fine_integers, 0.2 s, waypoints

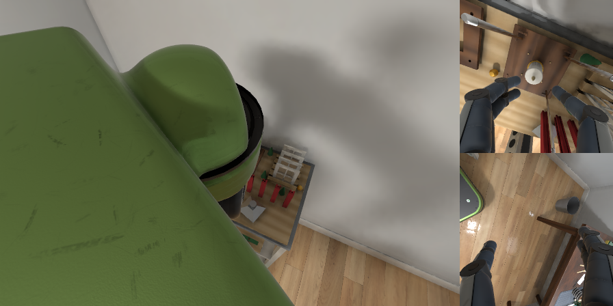R 339 -316 111, 40 -15 -90, 85 -31 43, 126, tips 0 -75 146, 12 74 147, -12 74 147. L 394 651 157, -5 1 -100, 84 -53 -5, 50, tips 0 34 145, 12 -33 147, -12 -33 147. Base. Head 68 55. Camera 60 69 998, 22 54 -82, 93 -38 0
33934,-31611,11065,22618,15797,3535,12610,0,-7487,14558,1152,7369,14672,-1152,7369,14672,39446,65119,15713,-27187,-15002,629,4962,0,3369,14512,1152,-3307,14653,-1151,-3300,14662,0,0,0,11813,9522

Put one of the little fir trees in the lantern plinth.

33952,-31613,11060,22626,15801,3552,12610,0,-7483,14560,1152,7360,14675,-1151,7360,14675,42656,63517,21680,-25485,-17571,873,4103,0,2904,14464,1152,-2842,14603,-1151,-2846,14613,2,-1,-1,11810,9522
